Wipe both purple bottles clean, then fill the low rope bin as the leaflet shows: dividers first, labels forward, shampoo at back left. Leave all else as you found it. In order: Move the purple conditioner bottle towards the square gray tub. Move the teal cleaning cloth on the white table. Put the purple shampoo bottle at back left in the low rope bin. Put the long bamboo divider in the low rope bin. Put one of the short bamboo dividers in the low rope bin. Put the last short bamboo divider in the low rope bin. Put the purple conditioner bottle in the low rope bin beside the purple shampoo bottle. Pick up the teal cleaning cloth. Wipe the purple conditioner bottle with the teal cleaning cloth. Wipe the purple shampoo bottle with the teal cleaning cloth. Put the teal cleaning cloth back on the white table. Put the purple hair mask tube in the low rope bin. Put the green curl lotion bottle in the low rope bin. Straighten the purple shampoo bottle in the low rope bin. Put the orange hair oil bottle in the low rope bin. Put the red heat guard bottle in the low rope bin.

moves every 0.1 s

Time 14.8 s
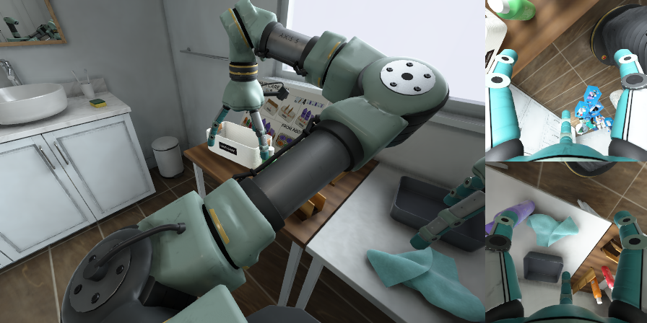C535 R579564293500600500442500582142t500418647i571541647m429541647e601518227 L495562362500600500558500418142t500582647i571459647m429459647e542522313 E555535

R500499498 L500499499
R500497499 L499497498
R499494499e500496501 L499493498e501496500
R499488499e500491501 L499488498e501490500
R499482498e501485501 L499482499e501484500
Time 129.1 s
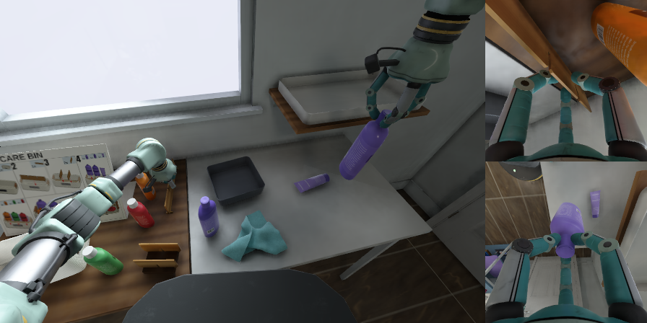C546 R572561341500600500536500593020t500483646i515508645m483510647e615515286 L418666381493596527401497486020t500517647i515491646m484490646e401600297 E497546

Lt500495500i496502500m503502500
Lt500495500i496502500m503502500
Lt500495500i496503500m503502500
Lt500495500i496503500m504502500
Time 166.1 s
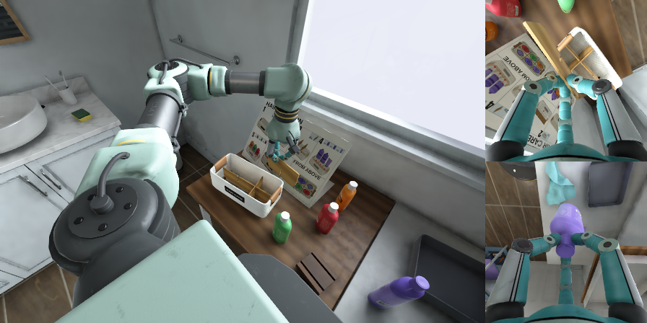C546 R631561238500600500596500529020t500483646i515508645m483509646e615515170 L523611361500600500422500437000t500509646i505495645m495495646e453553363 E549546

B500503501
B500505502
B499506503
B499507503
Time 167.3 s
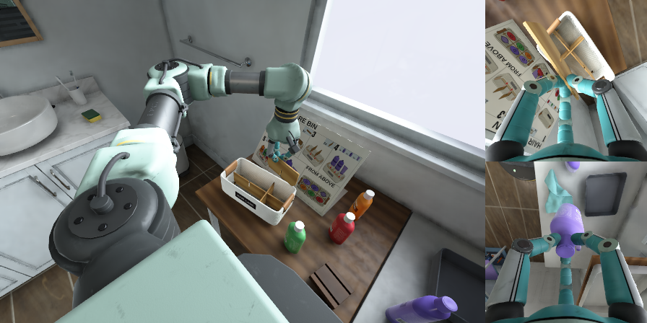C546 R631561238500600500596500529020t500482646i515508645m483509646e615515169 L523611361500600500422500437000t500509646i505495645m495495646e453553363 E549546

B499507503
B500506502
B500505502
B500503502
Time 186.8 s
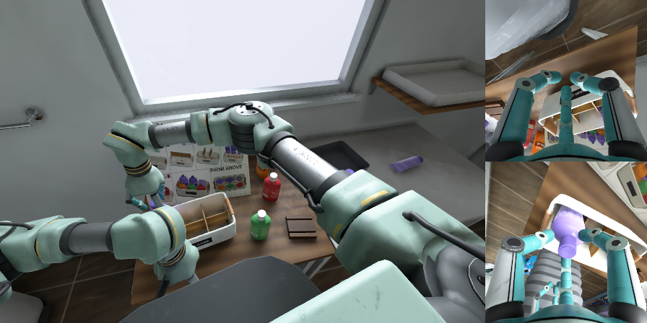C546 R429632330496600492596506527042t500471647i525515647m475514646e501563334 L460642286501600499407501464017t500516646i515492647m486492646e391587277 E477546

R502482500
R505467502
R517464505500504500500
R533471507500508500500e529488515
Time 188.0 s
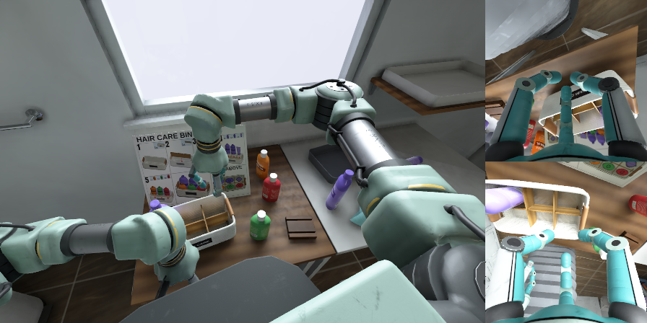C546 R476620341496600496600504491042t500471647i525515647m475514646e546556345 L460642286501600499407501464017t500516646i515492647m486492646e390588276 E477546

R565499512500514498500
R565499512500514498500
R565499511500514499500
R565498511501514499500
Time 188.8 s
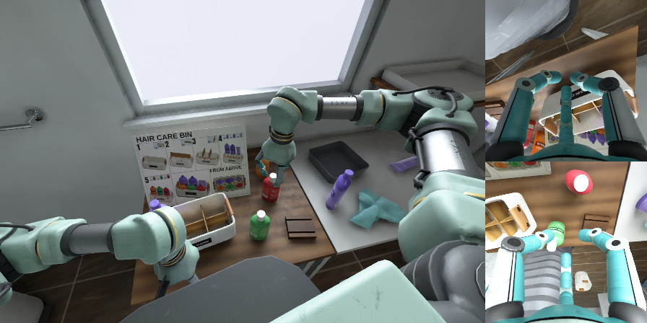C546 R522621351498600498590501457042t500471647i525515647m475514646e589555333 L459642286501600499407501464017t500516646i515492647m486492646e390588276 E477546

R564499511500514498500
R564499511501513499500
R564499512501512499500
R564498512501511499500
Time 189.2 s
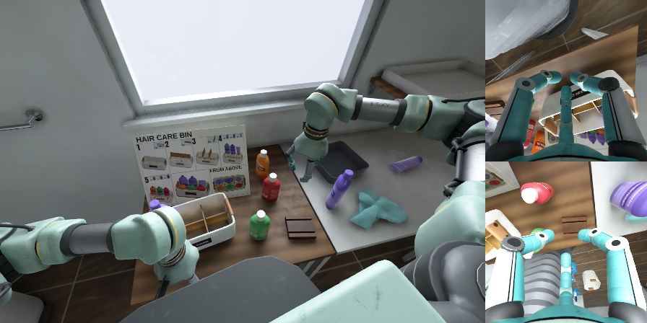C546 R546621355498600499582501443042t500471647i525515647m475514646e605554321 L459642286501600499407501464017t500516646i515492647m486492646e390588276 E477546

R564498512501510499500
R564498511501510499500
R564499511501509499500
R564499511500508499500
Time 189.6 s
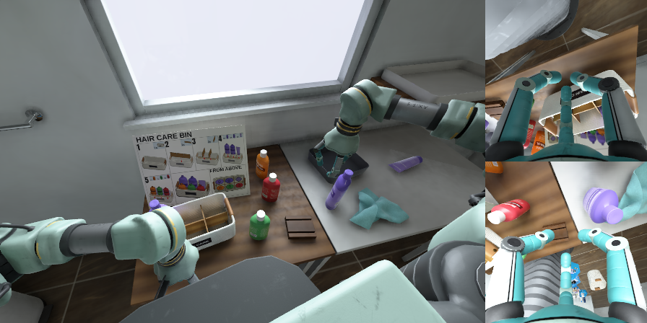C546 R569621360499600499575501434042t500471647i525515647m475514646e616554309 L459642286501600499407501464017t500516646i515492647m486492646e390588276 E477546

R565499512500508499500
R561498511500507499500
R542498507501505499500
hold
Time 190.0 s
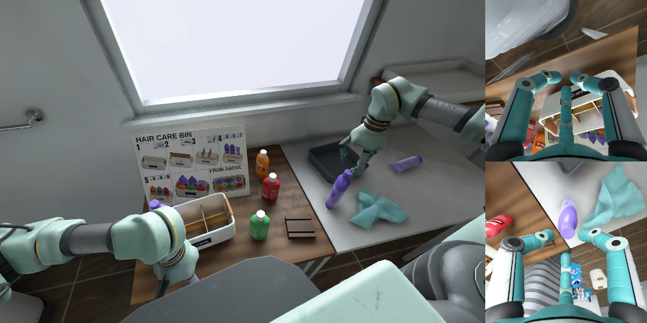C546 R588621364499600499569500428042t500471647i525515647m475514646e620554302 L459642286501600499407500464017t500516646i515492647m486492646e389588276 E477546

hold
R499498499
hold
hold
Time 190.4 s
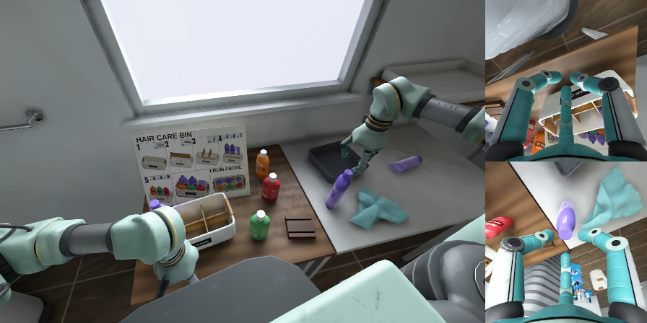C546 R589621364500600500569500428042t500471647i525515647m475514646e621554301 L459642286501600499407501464017t500516646i515492647m486492646e389588276 E477546

hold
R499498498
R497498498 L499499498
hold
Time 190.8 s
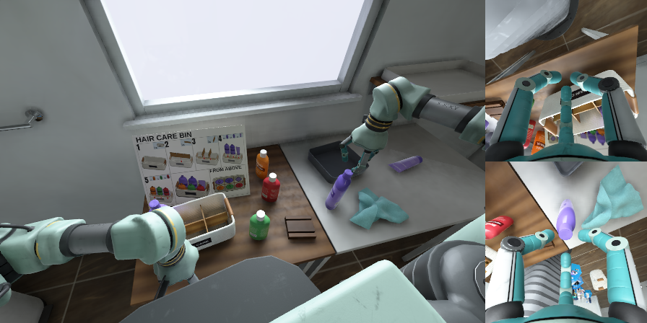C546 R588621364500600500569500428042t500471647i525515647m475514646e621554302 L459642286501600499407501464017t500516646i515492647m486492646e389588276 E477546

hold
hold
hold
R499509497
R499518496
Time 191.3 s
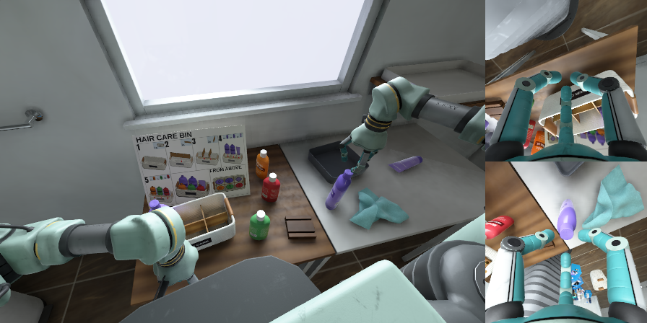C546 R588621364500600500569500428042t500471647i525515647m475514646e621554302 L459643286501600499407501464017t500516646i515492647m486492646e389588276 E477546

R499524495500500499500
R499523496
R499522497
R499519498
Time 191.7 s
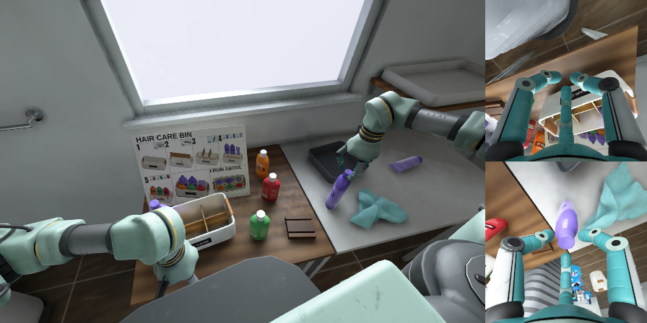C546 R588630363500600500569499428042t500471647i525515647m475514646e620556302 L459643286501600499407501464017t500516646i515492647m486492646e389588276 E477546

R500512498
R500505499
hold
hold
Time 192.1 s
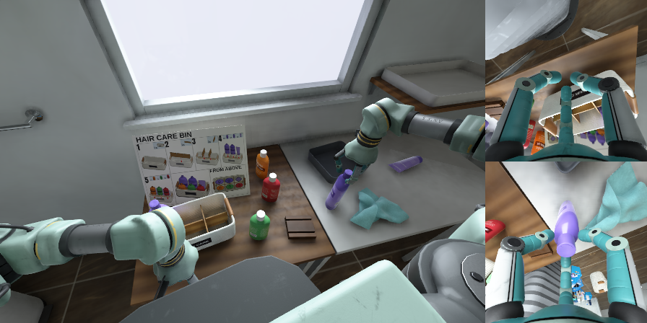C546 R588634363500600500569500428042t500471647i525515647m475514646e620556303 L459643286501600499407501464017t500516646i515492647m486492646e389588276 E477546

hold
Rt500505500i495497500m504498500
hold
Rt500505500i495497500m504498500
Rt500505500i495497500m504498500
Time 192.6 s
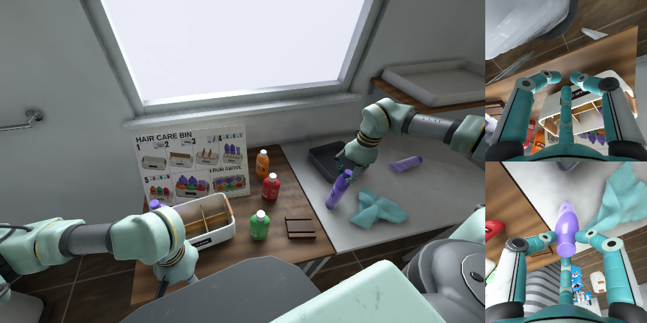C546 R588634363500600500569500428031t500477647i520512647m479512646e620556303 L459643286501600499407501464017t500516646i515492647m486492646e389588276 E477546

Rt500505500i495497500m504498500
Rt500505500i495497500m504498500
Rt500505500i495497500m504498500
Rt500502500i498498499m501499500
Rt500511495i486492492m513492493
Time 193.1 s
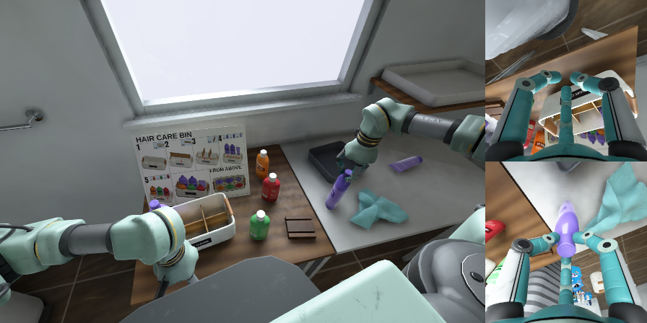C546 R588634363500600500569500428024t500481648i517510648m482511647e620556303 L459643286501600499407501464017t500516646i515492647m486492646e389588276 E477546

Rt500520488i474485482m525486484
Rt500526484i468481475m532482476
Rt500520489i474485483m526485484
R499497498t500517491i477487485m523486486
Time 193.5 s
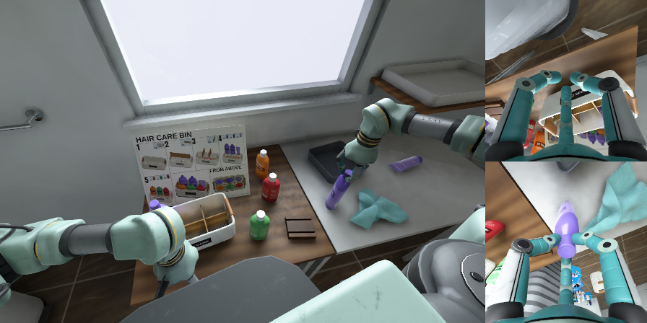C546 R588634363500600500569500428020t500483646i515509646m483510646e620556303 L459643286501600499407501464017t500516646i515492647m486492646e389588276 E477546

R499496498
R499491498
R499484499
R499472499
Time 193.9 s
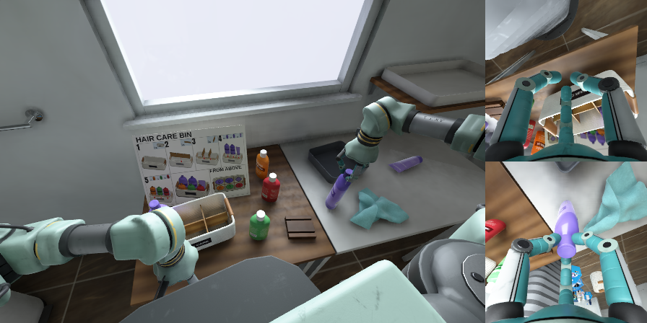C546 R588632363500600500569500428021t500483646i515509646m483510646e620556302 L459642286501600499407501464017t500516646i515492647m486492646e389588276 E477546

R499459499t500518490i475486484m524486484
R499459498t500521488i472485481m527484481
R499473498t500523487i470483478m530483479
Rt500524486i469483477m531482477
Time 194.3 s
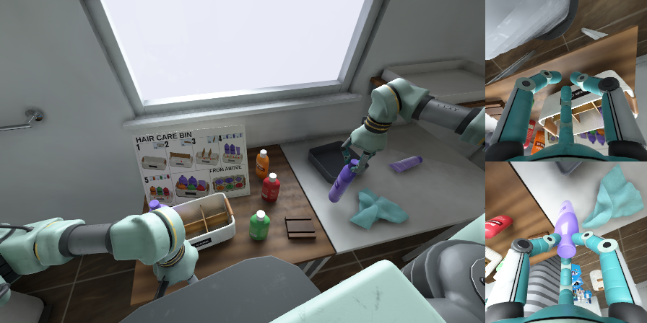C546 R588621363500600500569500428020t500483646i515509646m483510646e621554301 L459642286501600499407501464017t500516646i515492647m486492646e389588276 E477546

R499496499
hold
hold
R482483495500492501500
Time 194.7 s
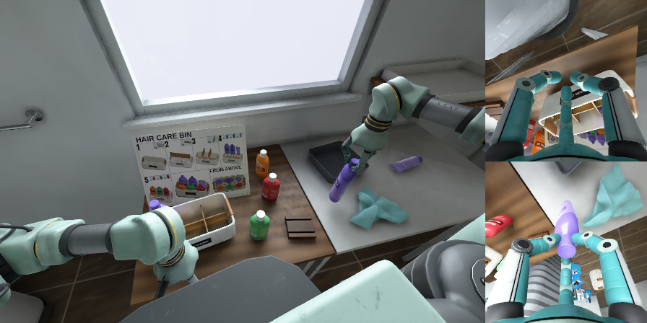C546 R588620363500600500569500428020t500483646i515509646m483510646e621554301 L459643286501600499407500464017t500516646i515492647m486492646e389588276 E477546

R464469491500485501500
R451458489500480500500
R448457489500480500500
R448458489500479500500
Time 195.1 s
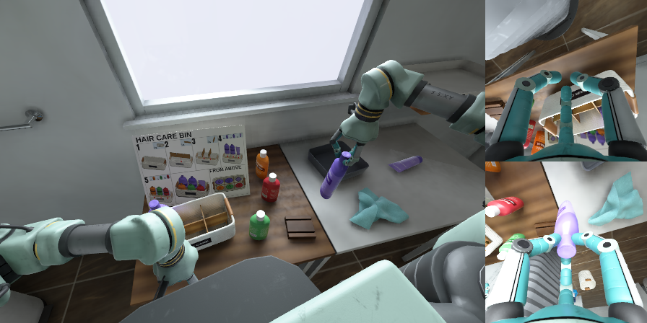C546 R573609360500600500583500444020t500483646i515509646m483510646e618552306 L459642286501600499407501464017t500516646i515492647m486492646e389588276 E477546

R448460489500478500500e479486526
R448464489500476500500e476484528
R446469488500473500500e472483530
R443476487500470500500e469486531
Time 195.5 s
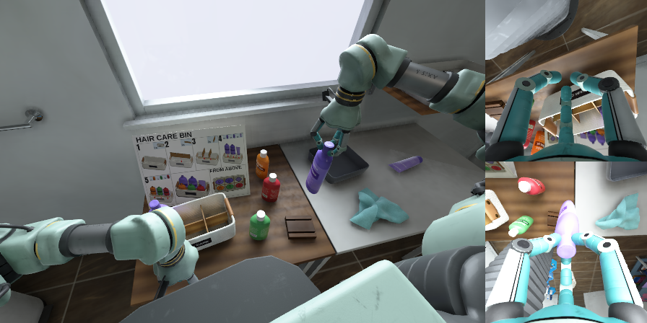C546 R555596357500600500595500470020t500483646i515509646m483510646e610547315 L459642286501600499407500464017t500516646i515492647m486492646e389588276 E477546

R440482487500467500500e465486532
R438488487500464500500
R437493487500461500500
R436496486500459500500
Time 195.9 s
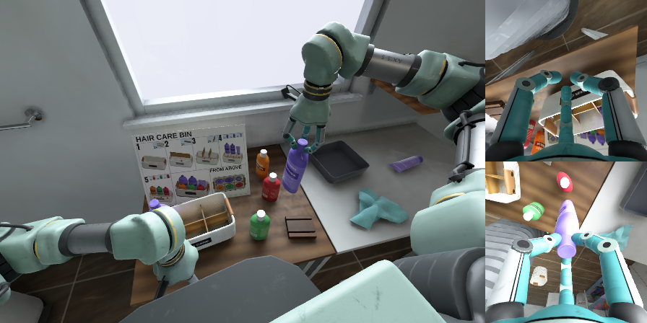C546 R533591353500600500599500514020t500483646i515509646m483510646e597542326 L459642286501600499407501464017t500516646i515492647m486492646e390587276 E477546

R436497486500459500500
R435498486500459500500
R435498486500459501500
R435498486500460501500
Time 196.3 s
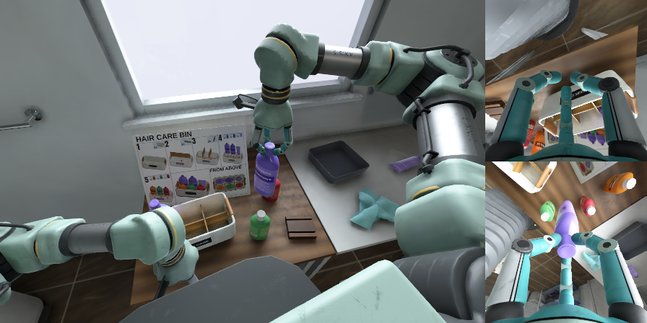C546 R510591349500600500579499561020t500483646i515509646m483510646e579539336 L459642286501600499407501464017t500516646i515492647m486492646e390587276 E477546

R436498486500461501500
R436500486501463500500
R436502486501465500500i468484477m532482476
R437504487501468500500
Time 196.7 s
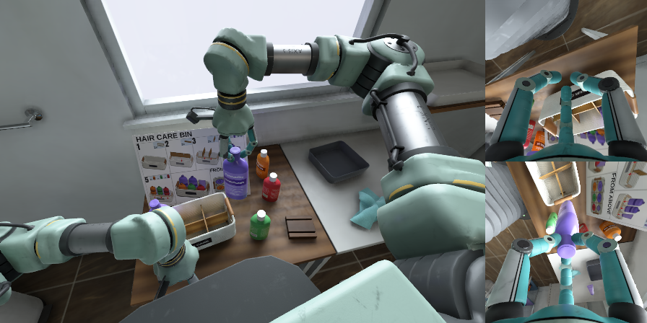C546 R487592344500600501543499590020t500483646i515509646m483510646e557536342 L459642286501600499407501464017t500516646i515492647m486492646e390587276 E477546

R437507487500471500500
R438509487500475500500
R437511487500477501500
R438512487500479501500
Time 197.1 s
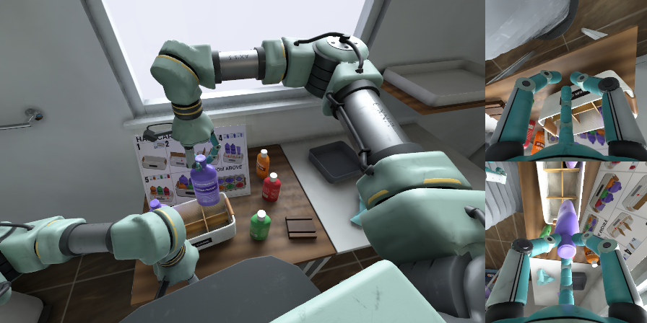C546 R465596340501600500510499599020t500483646i515509646m483510646e535536343 L460642286501600499407501464017t500516646i515492647m486492646e390587276 E477546

R442512487501481501500e441511491
R460508490501487501500
hold
hold
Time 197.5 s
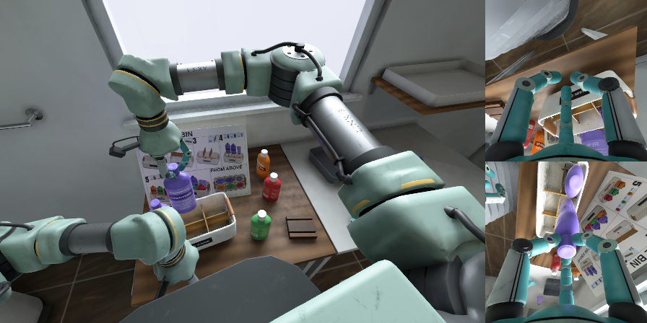C546 R449600337500600501492499600020t500483646i515509646m483510646e520538340 L460642286501600499407501464017t500516646i515492647m486492646e391587277 E477546

hold
R503498500500500500500
hold
R500498499
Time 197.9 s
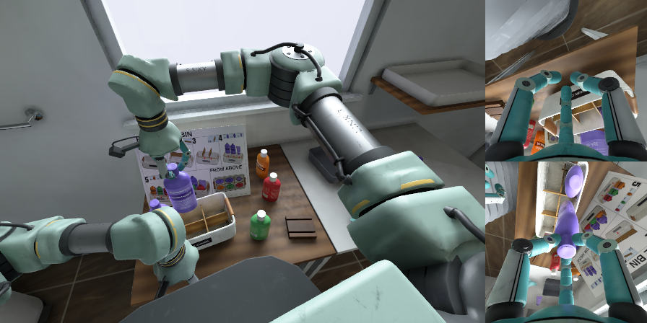C546 R449600337500600501492499600020t500483646i515509646m483510646e519538340 L460642286501600499407501464017t500516646i515492647m486492646e390587276 E477546

R500499498
R501505500501501499500
R502515501501501498500
R502525501
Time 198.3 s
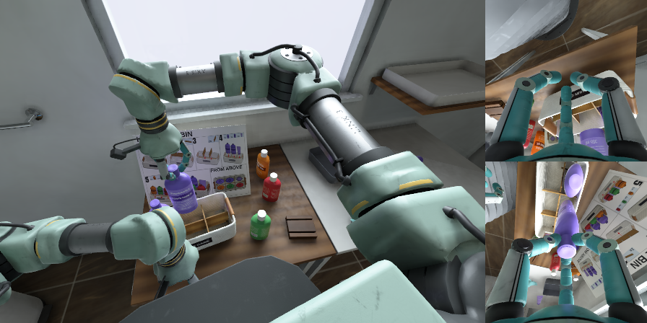C546 R449602337501600502493499600020t500483646i515509646m483510646e519539340 L460642286501600499407501464017t500516646i515492647m486492646e391587277 E477546

R501532500
R501536500
R501537499
R501537499
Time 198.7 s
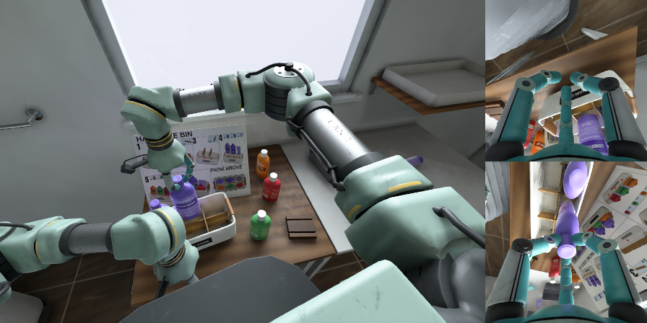C546 R449615338502600502493499600020t500483646i515509646m483510646e518548341 L460642286501600499407501464017t500516646i515492647m486492646e391587276 E477546

R501536498
R501532498
R500526498
R501520498
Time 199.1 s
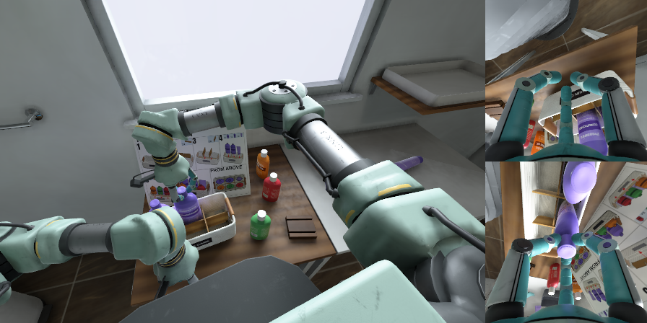C546 R449628338502600502493499600020t500483646i515509646m483510646e517556341 L460642286501600499407501464017t500516646i515492647m486492646e391587276 E477546

R501514499
R501507499
hold
hold
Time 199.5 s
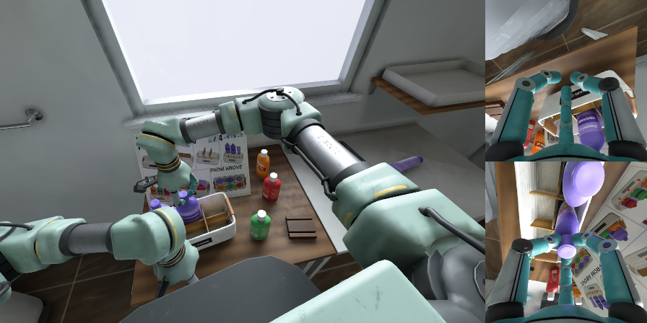C546 R449632338502600502493498600020t500483646i515509646m483510646e517558340 L460642286501600499407501464017t500516646i515492647m486492646e391587276 E477546

R501498499
hold
Ri469485478
hold
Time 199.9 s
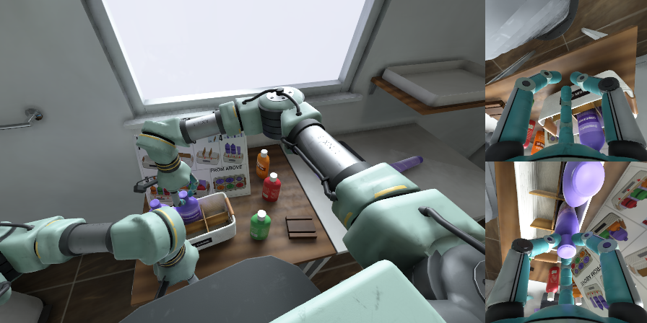C546 R449632338502600502493498600020t500483646i515510646m483510646e517559340 L460642286501600499407501464017t500516646i515492647m486492646e391587276 E477546

hold
R502498499
hold
hold
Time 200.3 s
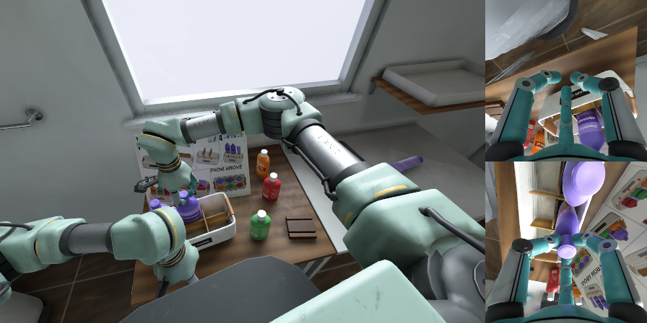C546 R449632338502600502493498600020t500483646i515510646m483510646e517559340 L460642286501600499407501464017t500516646i515492647m486492646e391587276 E477546

hold
R501498499t499518491i475488485m526486483
Rt500506497i491495496m510495496
Rt500499500i501500500m499500500
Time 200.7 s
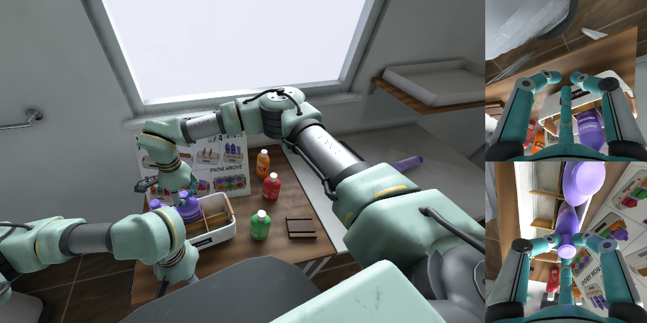C546 R449632338502600502493498600022t500482646i515510647m482510646e517559341 L460642286501600499407501464017t500516646i515492647m486492646e391587276 E477546

Rt500498500i502501500m498501500
Rt500497500i502502500m498501500
Rt500497500i503502500m497502500
Rt500492500i508504500m494504500
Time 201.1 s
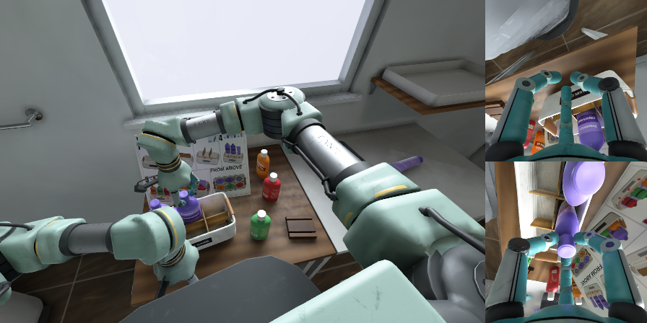C546 R449632338502600502493498600029t500478646i519512647m479512647e517558341 L460642286501600499407501464017t500516646i515492647m486492646e390587277 E477546

Rt500492500i507503500m495503500
hold
Rm499500500
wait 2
R501497499
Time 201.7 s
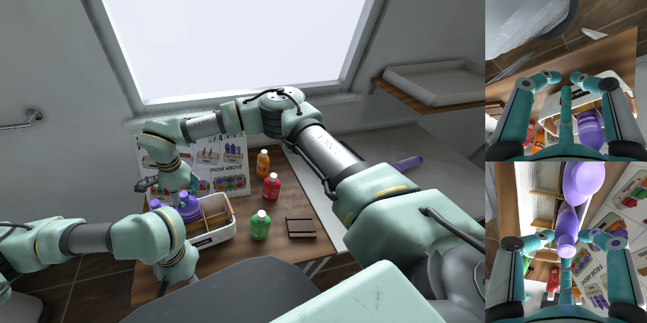C546 R449632338502600502493498600042t500471646i525515647m475514647e517558341 L460642286501600499407501464017t500516646i515492647m486492646e390587277 E477546

R501489499
R500479499e498492500
R500472498
R500471498
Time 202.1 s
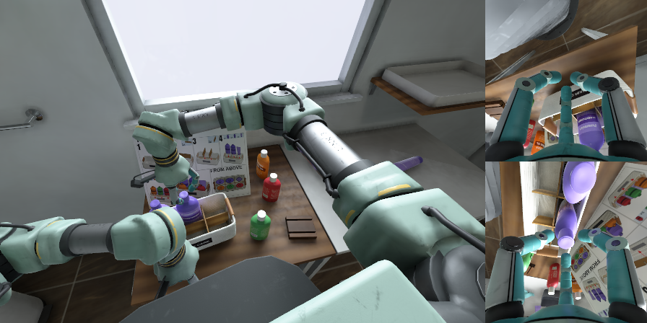C546 R449626338502600502493498600042t500471646i525515647m475514647e517556341 L460643286501600499407501464017t500516646i515492647m486492646e391588276 E477546

R501480498
hold
hold
hold
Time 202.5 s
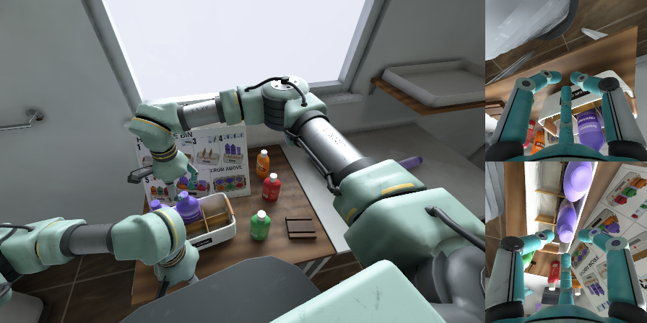C546 R449622338502600502493498600042t500471646i525515647m475514647e518553341 L460643286501600499407501464017t500516646i515492647m486492646e391588276 E477546

R523494501500507500500t500495500i504502500m496502500
R545490503500514500500t500487500i511506500m489507500
R562486505500519500500t500485500i513507500m487508500
R566486505500520500500i510506500
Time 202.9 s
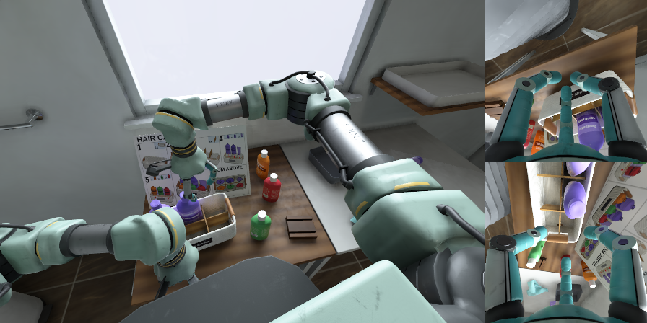C546 R464619339502600502509498600067t500458646i535520647m464521647e530551344 L460643286501600499407501464017t500516646i515492647m486492646e391588276 E477546

R566487505500521500500
R564488505500523500500e563499500
R563489505500525500500e563502497
R563491504500526500500
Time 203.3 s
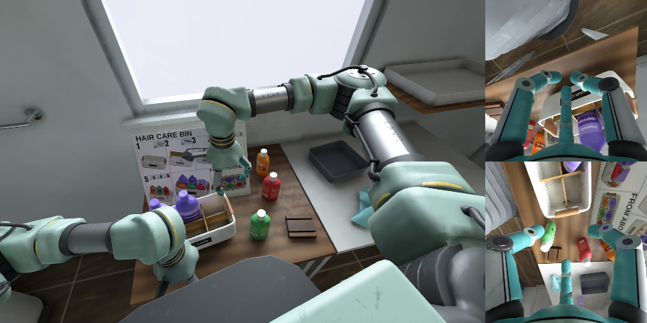C546 R487615341502600501538498593073t500455646i538522647m461522647e553550344 L460642286501600499407501464017t500516646i515492647m486492646e390587276 E477546

R564490505500529500500
R564494504500531500500
R565497504500534500500
R564497504500536500500
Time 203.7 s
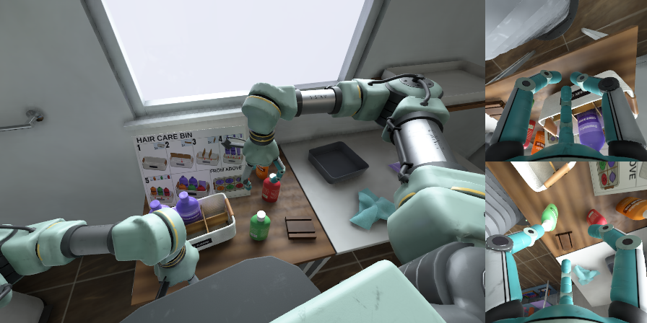C546 R510614344501600501570499571073t500455646i538522647m461522647e576551339 L459643286501600499407501464017t500516646i515492647m486492646e390588276 E477546

R564497505501538500500
R564498505501539500500
R564498505500540500500
R563498504500540500500
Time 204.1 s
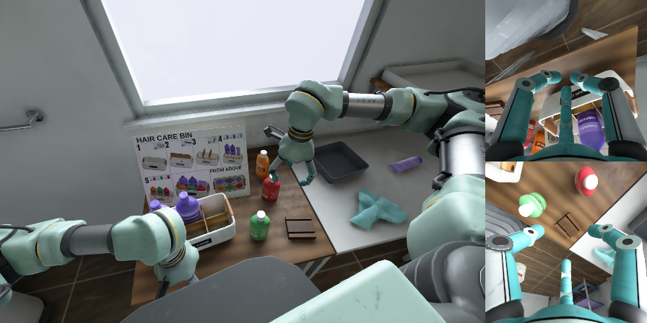C546 R533614346501600501596499529073t500455646i538522647m461522647e598553327 L459643286501600499407501464017t500516646i515492647m486492646e390588276 E477546

R563498504500540500500
R564499504500540500500
R564499505500540500500
R564499505500540500500
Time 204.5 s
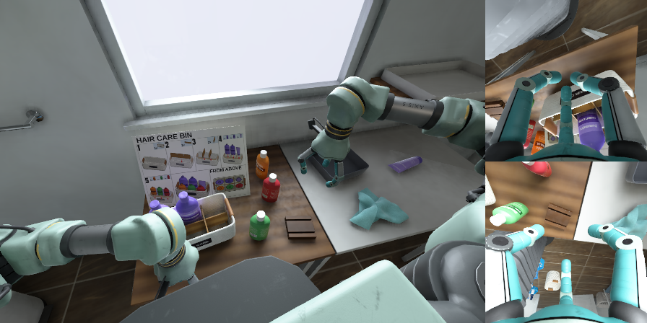C546 R556614348500600500598500479073t500455646i538522647m461522647e614554312 L459643286501600499407501464017t500516646i515492647m486492646e389588276 E477546

R563501504501539500500
R561504504501537500500
R559509504500535500500
R557514504500533500500e515503473
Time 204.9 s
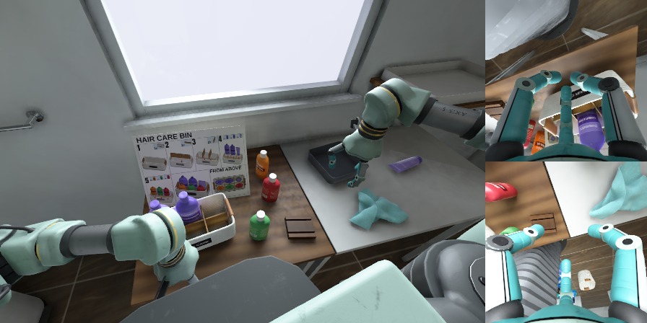C546 R578616350500600500578500438073t500455646i538522647m461522647e623553298 L459643286501600499407501464017t500516646i515492647m486492646e389588276 E477546

R556520504500530499500e512504477
R554525504500527499500
R551530504500524500500
R550535503501523500500
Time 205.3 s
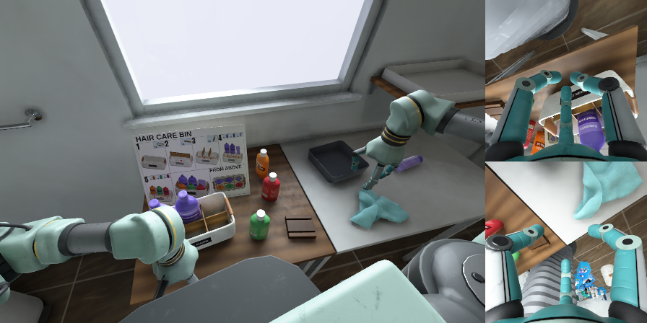C546 R598625352500600499553500415073t500455646i538522647m461522647e627553290 L459642286501600499407501464017t500516646i515492647m486492646e389587276 E477546

R548539503501521500500
R548540503501520499500
R547541503501520499500
R547541503501520499500
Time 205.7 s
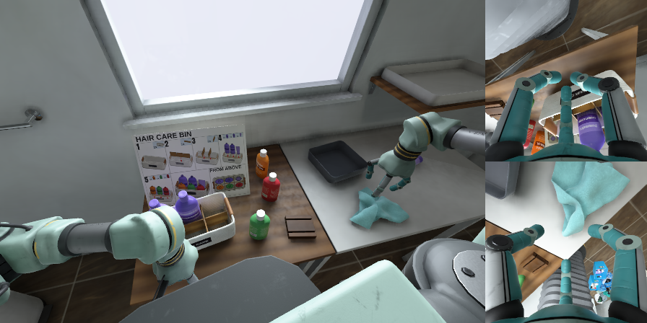C546 R615640354500600500530500405073t500455646i538522647m461522647e627554289 L459642286501600499407501464017t500516646i515492647m486492646e389587276 E477546

R548541503500520500500
R545539503501519500500
R531526502501513499500
R515511500
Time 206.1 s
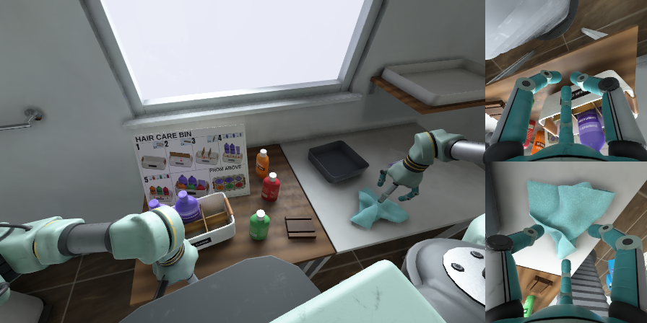C546 R629653355500600500510500400073t500455646i539523647m461522647e625557294 L459642286501600499407501464017t500516646i515492647m486492646e389587276 E477546

hold
hold
hold
hold
hold
